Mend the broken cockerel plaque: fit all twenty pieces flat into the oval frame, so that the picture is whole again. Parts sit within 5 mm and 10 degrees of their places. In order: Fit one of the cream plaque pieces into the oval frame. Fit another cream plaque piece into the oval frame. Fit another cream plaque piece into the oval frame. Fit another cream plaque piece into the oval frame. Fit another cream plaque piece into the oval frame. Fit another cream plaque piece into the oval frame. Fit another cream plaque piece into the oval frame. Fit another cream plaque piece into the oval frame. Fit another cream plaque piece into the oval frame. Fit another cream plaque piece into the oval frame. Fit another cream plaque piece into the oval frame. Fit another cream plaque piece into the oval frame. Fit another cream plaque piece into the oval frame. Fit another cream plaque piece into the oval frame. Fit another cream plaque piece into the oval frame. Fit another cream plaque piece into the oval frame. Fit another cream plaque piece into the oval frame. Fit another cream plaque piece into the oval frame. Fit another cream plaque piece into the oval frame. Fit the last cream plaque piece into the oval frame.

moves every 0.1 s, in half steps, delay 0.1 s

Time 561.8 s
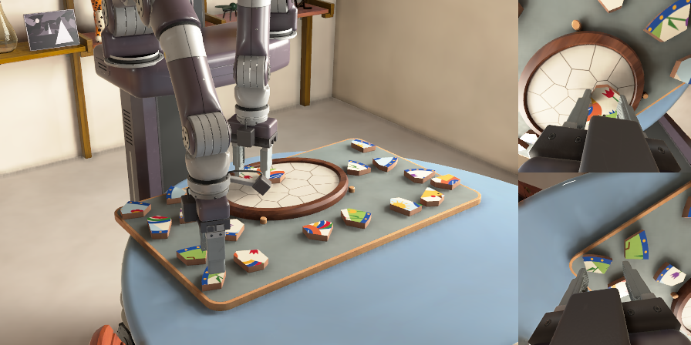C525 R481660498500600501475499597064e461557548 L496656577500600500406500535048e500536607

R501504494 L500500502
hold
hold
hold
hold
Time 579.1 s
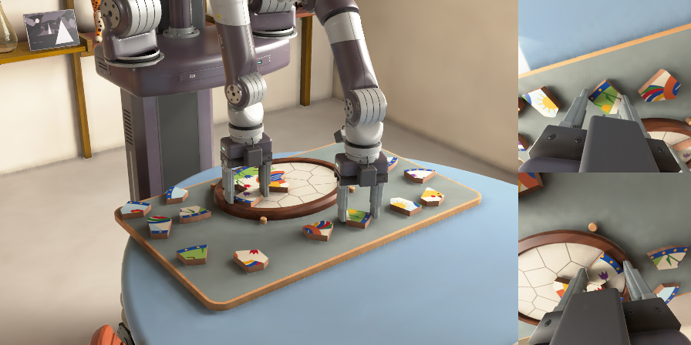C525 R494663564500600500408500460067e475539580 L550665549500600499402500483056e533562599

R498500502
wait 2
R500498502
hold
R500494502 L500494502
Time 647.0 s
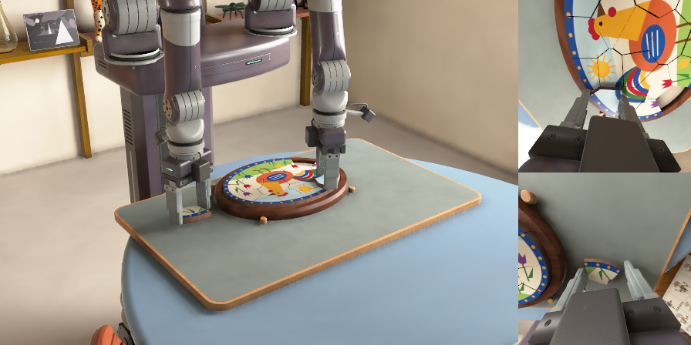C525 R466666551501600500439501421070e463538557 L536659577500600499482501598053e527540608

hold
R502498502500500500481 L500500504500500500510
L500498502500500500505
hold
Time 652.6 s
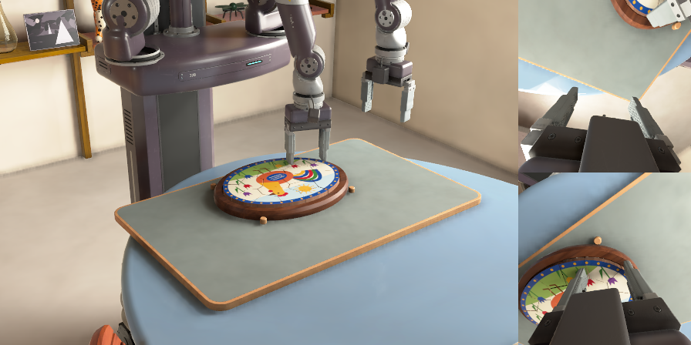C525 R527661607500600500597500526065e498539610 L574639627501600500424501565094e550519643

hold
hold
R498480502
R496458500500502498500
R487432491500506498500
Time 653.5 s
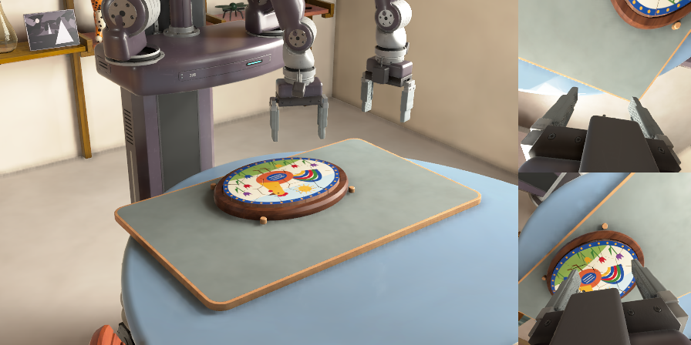C525 R520644600501600500600499509094e489526607 L574639627501600500424500565094e550519643

R398486397500568500500
R392496393500572502500
R392498393500572502500
R394500395498570502500
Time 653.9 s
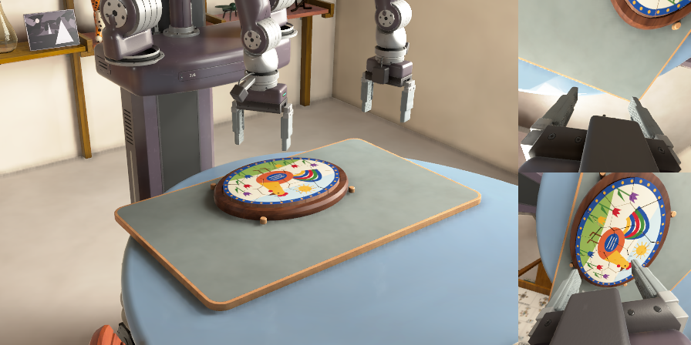C525 R499641579501600501592499461094e476519594 L574639627501600500424500565094e550519643

R392500393498572502500
R398500397498570502500
R403500404500564502500
R417500421500554504500
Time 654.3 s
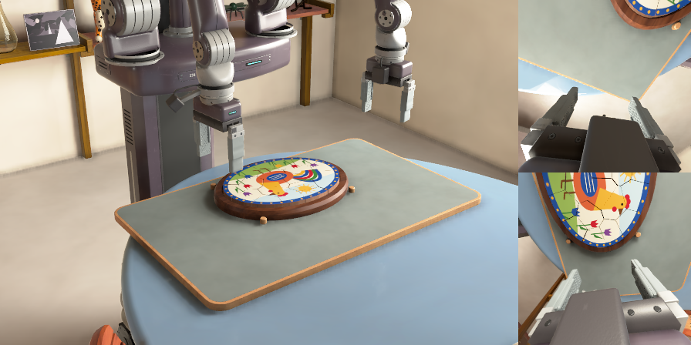C525 R478641557502600501562500422094e463518579 L574639627501600500424501565094e550519643

R434500437498542504500
R458500460498528502500
R476500478498516502500
R489500491
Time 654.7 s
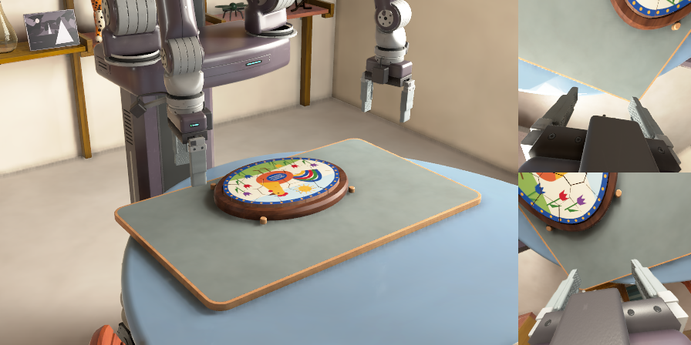C525 R467641546501600501539500408094e454519571 L573639627501600500424501565094e550519643

hold
R498498500
hold
hold
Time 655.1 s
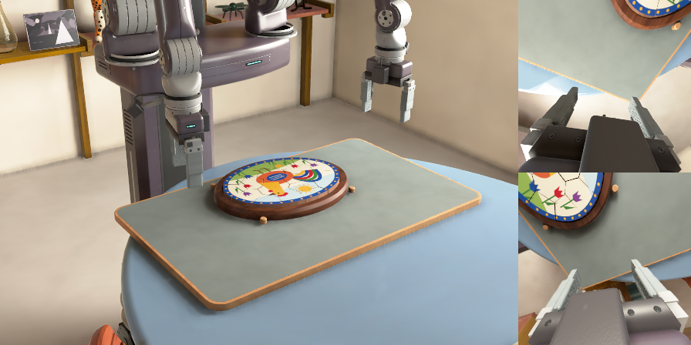C525 R466641545500600500538500407094e454519571 L574639627501600500424501565094e550519643

hold
hold
hold
hold
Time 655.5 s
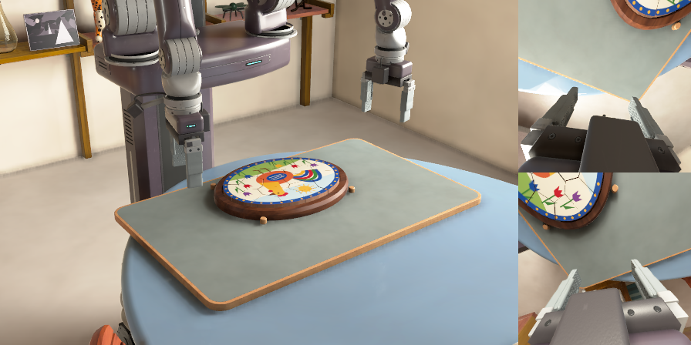C525 R466641545500600500538500407094e454519571 L574639627501600500424501565094e550519643

hold
hold
hold
hold
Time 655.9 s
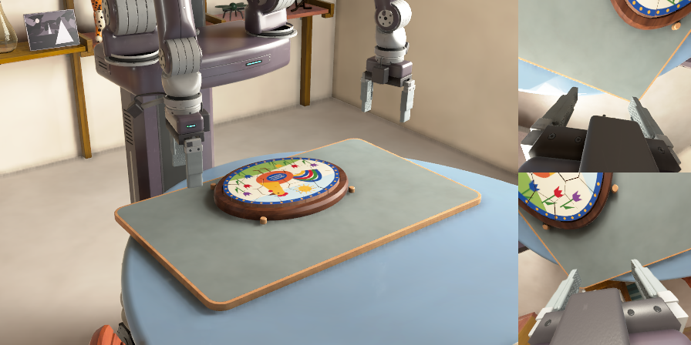C525 R466641545500600500538500407094e454519571 L574639627501600500424501565094e550519643

done
